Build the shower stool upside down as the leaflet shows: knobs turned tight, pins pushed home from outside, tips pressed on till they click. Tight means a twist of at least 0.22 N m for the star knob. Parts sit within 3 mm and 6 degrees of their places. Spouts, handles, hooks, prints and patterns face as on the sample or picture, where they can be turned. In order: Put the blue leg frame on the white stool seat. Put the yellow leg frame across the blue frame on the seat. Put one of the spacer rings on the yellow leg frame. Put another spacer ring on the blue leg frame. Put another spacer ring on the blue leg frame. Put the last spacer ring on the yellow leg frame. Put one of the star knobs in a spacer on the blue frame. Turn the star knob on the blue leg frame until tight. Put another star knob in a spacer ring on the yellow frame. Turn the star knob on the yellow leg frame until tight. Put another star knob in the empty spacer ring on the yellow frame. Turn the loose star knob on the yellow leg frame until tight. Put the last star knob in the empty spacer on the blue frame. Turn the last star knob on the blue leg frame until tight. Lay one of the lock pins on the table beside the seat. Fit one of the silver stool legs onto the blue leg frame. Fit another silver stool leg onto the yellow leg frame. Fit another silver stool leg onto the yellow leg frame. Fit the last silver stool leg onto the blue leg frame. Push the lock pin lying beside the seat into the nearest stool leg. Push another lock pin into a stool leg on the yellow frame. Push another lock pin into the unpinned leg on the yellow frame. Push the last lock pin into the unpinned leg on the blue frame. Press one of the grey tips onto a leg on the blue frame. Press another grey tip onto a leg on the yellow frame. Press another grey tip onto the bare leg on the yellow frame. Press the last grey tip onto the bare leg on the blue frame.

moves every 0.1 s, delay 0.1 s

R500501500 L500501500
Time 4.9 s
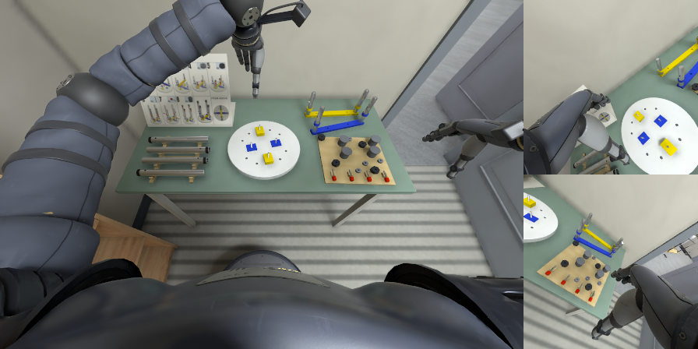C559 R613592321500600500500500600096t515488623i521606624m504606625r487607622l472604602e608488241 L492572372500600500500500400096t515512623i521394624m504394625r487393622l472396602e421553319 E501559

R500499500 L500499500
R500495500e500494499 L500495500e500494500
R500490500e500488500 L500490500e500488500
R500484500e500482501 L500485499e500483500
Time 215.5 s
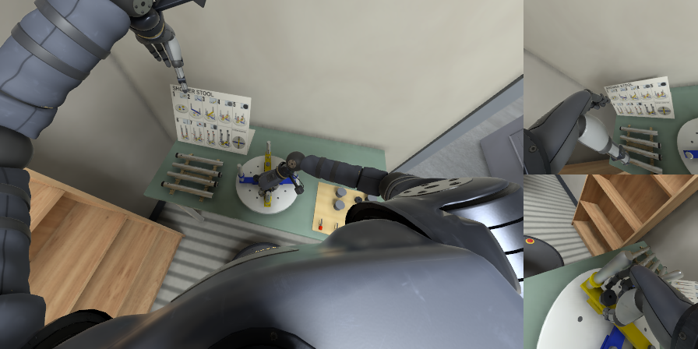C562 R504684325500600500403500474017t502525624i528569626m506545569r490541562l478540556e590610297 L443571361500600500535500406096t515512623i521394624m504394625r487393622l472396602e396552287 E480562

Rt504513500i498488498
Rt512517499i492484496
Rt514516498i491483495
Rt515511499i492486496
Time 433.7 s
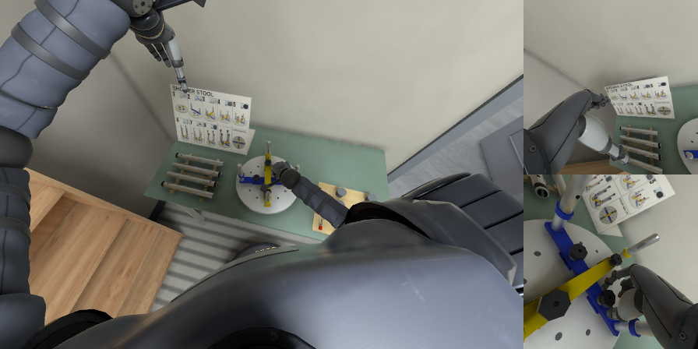C562 R518688346516598507464500593010t496528625i533563626m507545570r490542562l479541556e576627264 L443571361500600500535500406096t515512623i521394624m504394625r487393622l472396602e396552287 E480562

Rt512516498i491484495
Rt514516498i490482494
Rt515511499i491485495
Rt516511499
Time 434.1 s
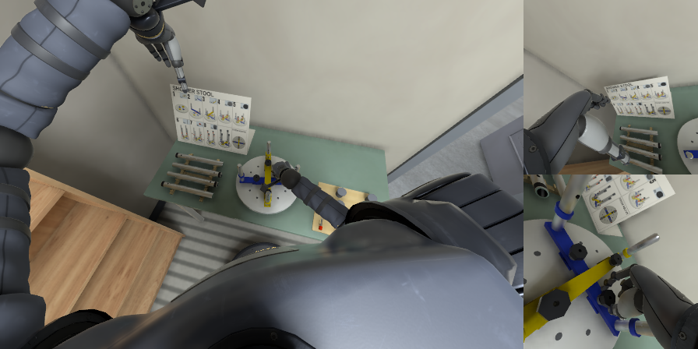C562 R518688346516598507464499593006t500532625i531560626m507545570r490542562l479541556e576627264 L443571361500600500535500406096t515512623i521394624m504394625r487393622l472396602e396552287 E480562

Rt516512498i491486494
Rt515514496
Rt516515495i492484493
Rt515517495i493484493
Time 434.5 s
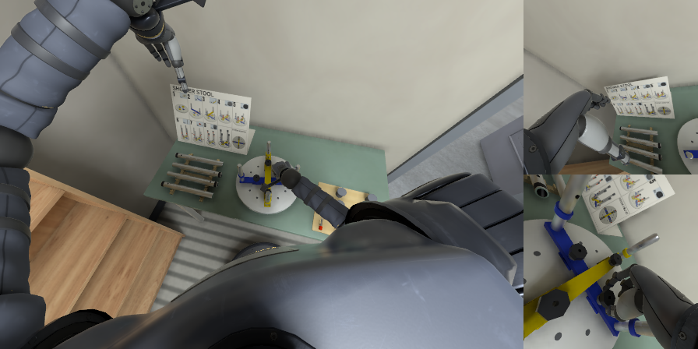C562 R518688346516598507464500593011t505528625i525564626m507545570r490542562l479541556e576627264 L443571361500600500535500406096t515512623i521394624m504394625r487393622l472396602e396552287 E480562

Rt514517495i494483493
Rt512518494i496482493
hold
Rt503497500i497502500
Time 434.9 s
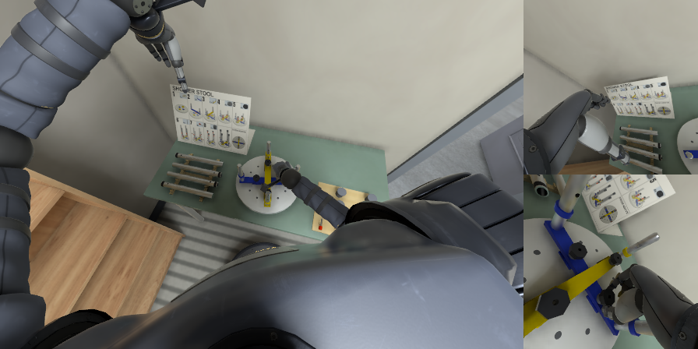C562 R518688346516598506464500593014t513526624i516566626m507545570r490542562l479541556e576627264 L443571361500600500535500406096t515512623i521394624m504394625r487393622l472396602e396552287 E480562

Rt502494500i499505500
Rt499495500i501505500
Rt493498500i507502500
Rt486504500i513497500
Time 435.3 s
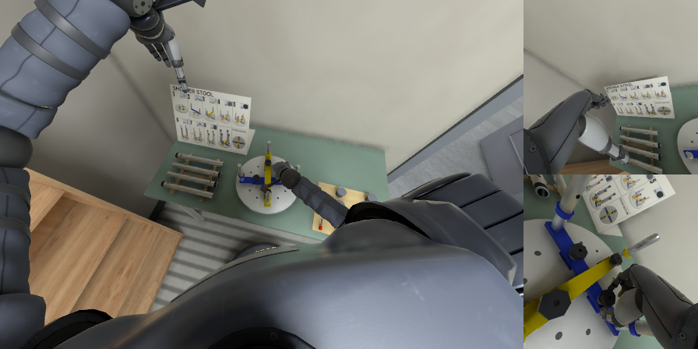C562 R518688346516598507464500593022t512521624i518570626m507545570r490542562l479541556e576627264 L443571361500600500535500406096t515512623i521394624m504394625r487393622l472396602e396552287 E480562

Rt484508500i515492500
Rt490510500i511491499
Rt500511500i502489498
Rt510515499i494485496
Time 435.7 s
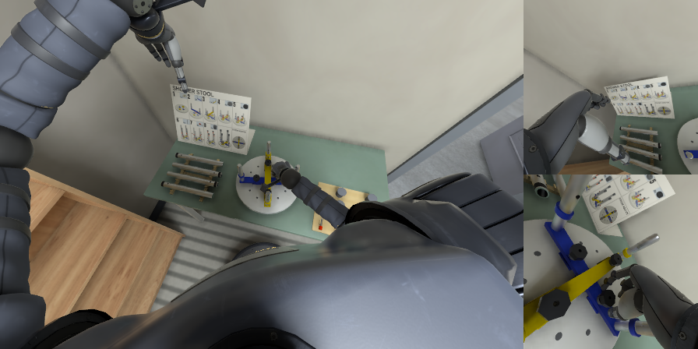C562 R518688346516598507464500593010t497529624i533562625m507545570r490542562l479541556e576627264 L443571361500600500535500406096t515512623i521394624m504394625r487393622l472396602e396552287 E480562

Rt514517498i490482494
Rt515511499i490485495
Rt515511499
Rt515512498
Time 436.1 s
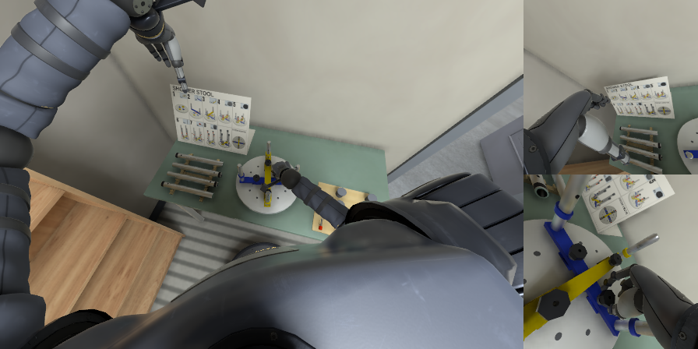C562 R518688346516598507464499593009t501530625i529562626m507545570r490542562l479541556e576627264 L443571361500600500535500406096t515512623i521394624m504394625r487393622l472396602e396552287 E480562

Rt515514497i492484494
Rt515515496i492484493
Rt515516495i492484493
Rt514517495i493483493
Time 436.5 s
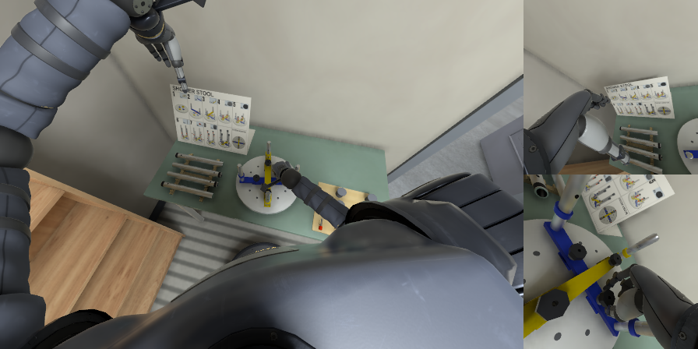C562 R518688346516598507464499593012t506528625i525564626m507545570r490542562l479541556e576627264 L443571361500600500535500406096t515512623i521394624m504394625r487393622l472396602e396552287 E480562

Rt513518494i495482493
Ri497482493
Rt504498499i497501499
Rt503495500i499504500
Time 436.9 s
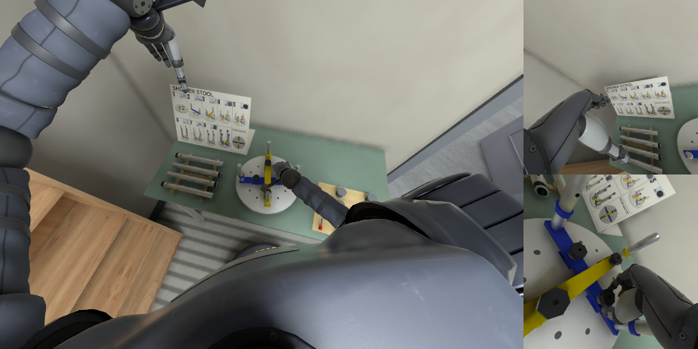C562 R518688346516598506464500593014t513526624i516566625m507545570r490542562l479541556e576627264 L443571361500600500535500406096t515512623i521394624m504394625r487393622l472396602e396552287 E480562

Rt501495500i500504500
Rt496497500i505502500
Rt489501500i511499500
Rt484506500i515494500
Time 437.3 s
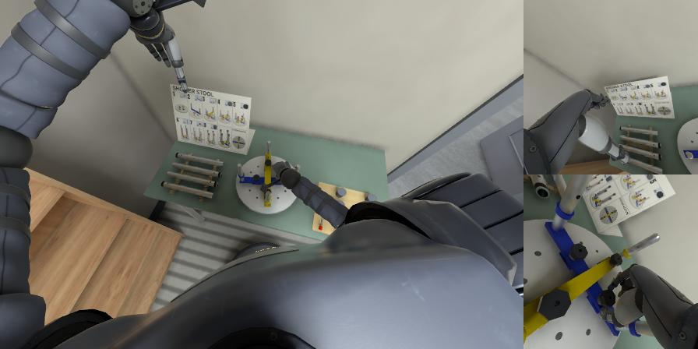C562 R518688346516598507464500593021t511521624i518570625m507545570r490542562l479541556e576627264 L443571361500600500535500406096t515512623i521394624m504394625r487393622l472396602e396552287 E480562

Rt486509500i513492500
Rt495510500i506490499
Rt506514499i496487497
Rt513517498i490483494
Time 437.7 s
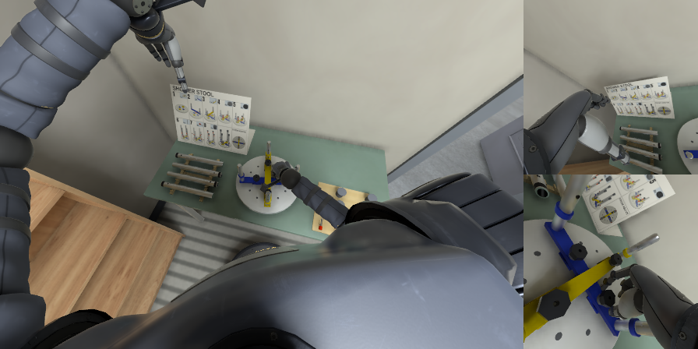C562 R518688346516598507464500593008t497530624i533562625m507545570r490542562l479541556e576627264 L443571361500600500535500406096t515512623i521394624m504394625r487393622l472396602e396552287 E480562

Rt516512499i490484495
Ri492485495
Rt516511498i492485494
Rt515513497i492484493
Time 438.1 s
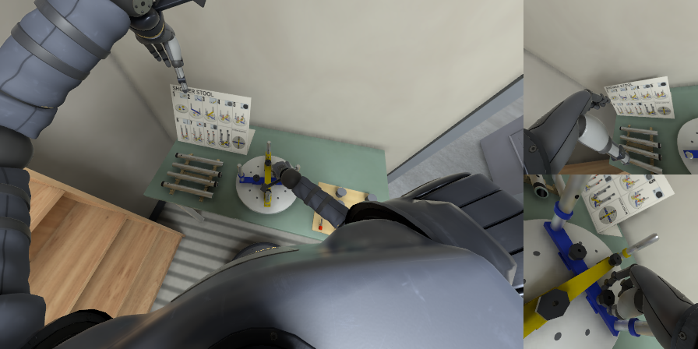C562 R518688346516598507464499593009t502530625i530563626m507545570r490542562l479541556e576627264 L443571361500600500535500406096t515512623i521394624m504394625r487393622l472396602e396552287 E480562

R499502499t515514496i491484493
Rt514515496i492483493
Rt513516495i492483493
Rt513517494
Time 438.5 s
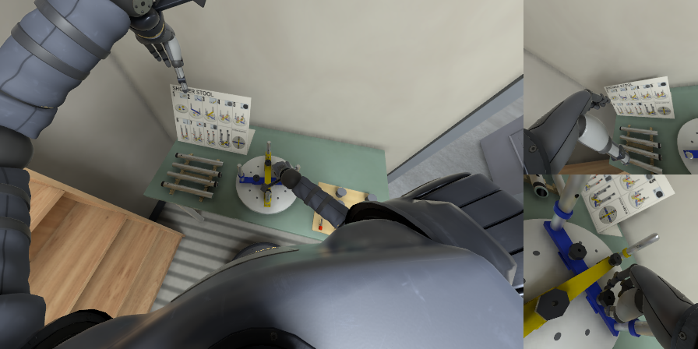C562 R518688346516598507464499593012t507528624i523565626m507545570r490542562l479541556e576627264 L443571361500600500535500406096t515512623i521394624m504394625r487393622l472396602e396552287 E480562

hold
Rt505498500i497500500
Rt504496500i498503500
Rt503494500i499505500
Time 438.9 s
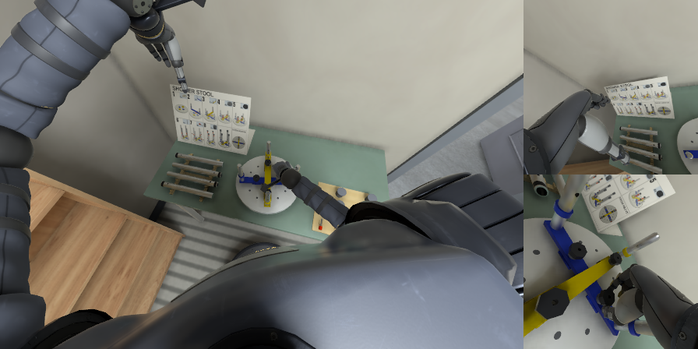C562 R518688346516598506464500593017t512524624i515567626m507545570r490542562l479541556e576627264 L443571361500600500535500406096t515512623i521394624m504394625r487393622l472396602e396552287 E480562

Rt500496500i503504499
Rt492500500i509501500
Rt485505500i514496500
Rt484509500i514492500
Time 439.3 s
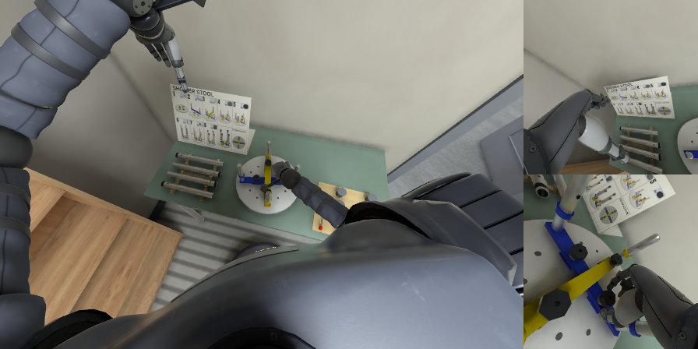C562 R518688346516598507464500593020t506522624i524569625m507545570r490542562l479541556e576627264 L443571361500600500535500406096t515512623i521394624m504394625r487393622l472396602e396552287 E480562

Rt491510500i509491499
Rt502512500i500488498
Rt511516499i492484496
Rt514517498i489482494
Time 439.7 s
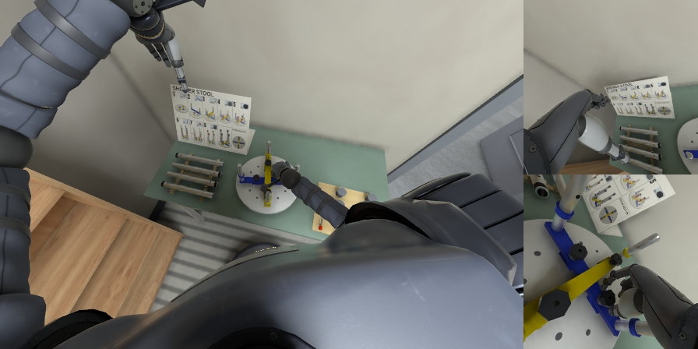C562 R518688346516598507464500593007t498531624i533561625m507545570r490542562l479541556e576627264 L443571361500600500535500406096t515512623i521394624m504394625r487393622l472396602e396552287 E480562

Rt516511499i491485495
Rt516511499i492485495
Rt516512498i492485494
Rt515514496i491484493
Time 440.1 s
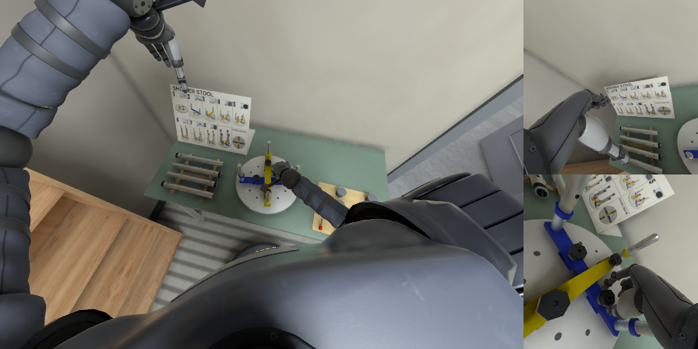C562 R518688346516598507464499593009t503529625i529562626m507545570r490542562l479541556e576627264 L443571361500600500535500406096t515512623i521394624m504394625r487393622l472396602e396552287 E480562

Rt515515496i491484493
Rt515516495i492483493
Rt513517495i493482493
Rt512518494i495482493
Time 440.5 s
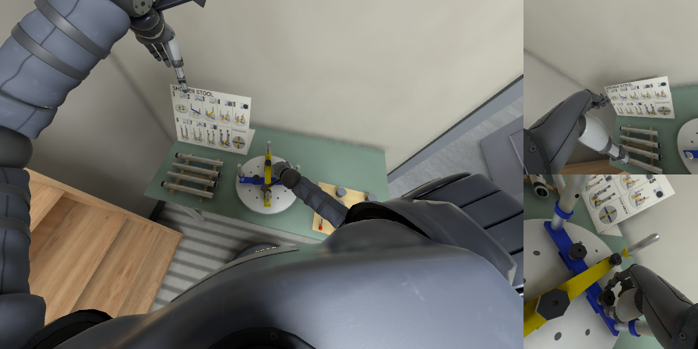C562 R518688346516598507464500593013t509527625i520565626m507545570r490542562l479541556e576627264 L443571361500600500535500406096t515512623i521394624m504394625r487393622l472396602e396552287 E480562

hold
Rt504498500i499502500
Rt502495500i500505500
Rt501495500i501505500
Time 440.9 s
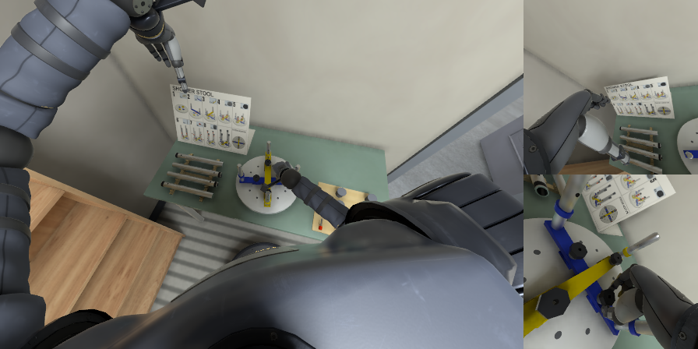C562 R518688346516598506464500593017t513524624i515568626m507545570r490542562l479541556e576627264 L443571361500600500535500406096t515512623i521394624m504394625r487393622l472396602e396552287 E480562

Rt495497500i506502500
Rt488502500i512497500
Rt484507500i516493500
Rt488509500i512491500
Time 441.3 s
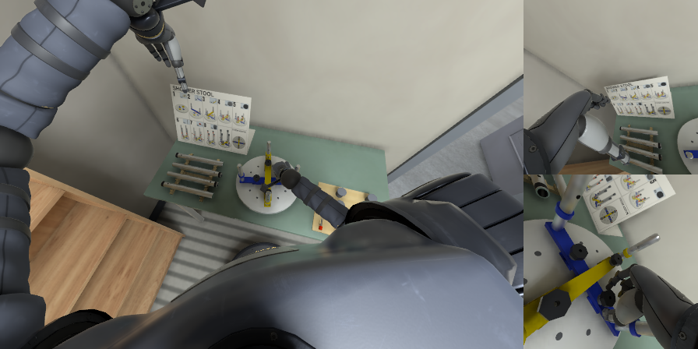C562 R518688346516598507464500593018t502523625i527567626m507545570r490542562l479541556e576627264 L443571361500600500535500406096t515512623i521394624m504394625r487393622l472396602e396552287 E480562

Rt497511500i503490499
Rt507515499i494486496
Rt513517498i490482494
Rt516512499i491484495
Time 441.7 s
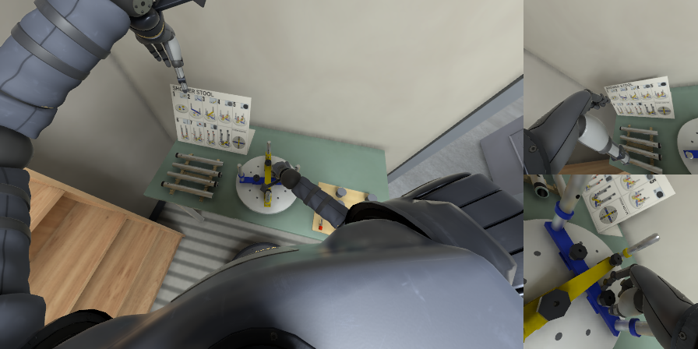C562 R518688346516598507464500593006t498532624i531561626m507545570r490542562l479541556e576627264 L443571361500600500535500406096t515512623i521394624m504394625r487393622l472396602e396552287 E480562

Rt516511499i491485495
Rt516511498i491485494
Rt515513497i491484493
Rt514514496i492483493
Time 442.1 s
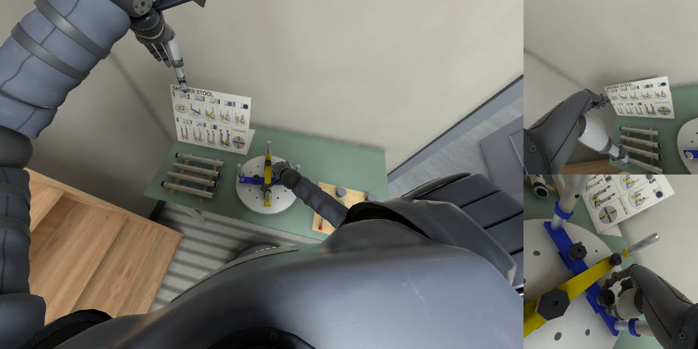C562 R518688346516598507464499593010t505529625i527564626m507545570r490542562l479541556e576627264 L443571361500600500535500406096t515512623i521394624m504394625r487393622l472396602e396552287 E480562

Rt514515495i493483492
Rt513516495i494482493
Rt513517494i495482493
hold
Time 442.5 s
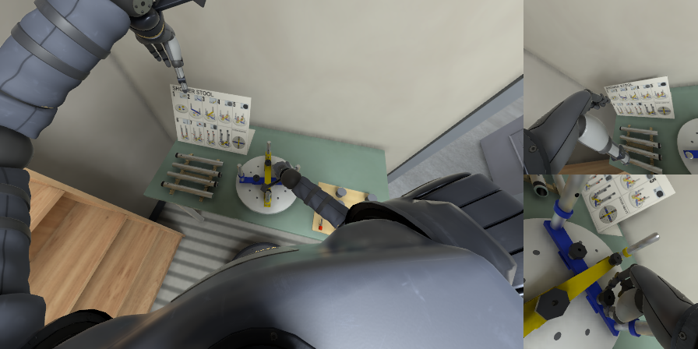C562 R518688346516598507464500593013t510527624i519565625m507545570r490542562l479541556e576627264 L443571361500600500535500406096t515512623i521394624m504394625r487393622l472396602e396552287 E480562

Rt505498500i497501500
Rt503496500i499504500
Rt502495500i499505500
Rt498497500i503503500
